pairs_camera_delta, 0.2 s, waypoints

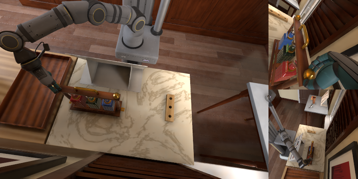R -353 -15 570, -8 39 92, 58 77 -27, 27, tips 13 19 104, 20 58 106, 5 59 105. Base. Camera 802, 8 -39 -92

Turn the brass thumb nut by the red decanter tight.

position x=+0 y=+0 z=+0 rotation rx=-0.2 ry=+0.8 rz=+1.8 grip=-6 thumb thumb_x=+0 thumb_y=-1 thumb_z=+0 index index_x=+0 index_y=-6 index_z=+0 middle middle_x=+0 middle_y=-5 middle_z=+0 | base forward=+1 left=+0 turn_left=+0.0
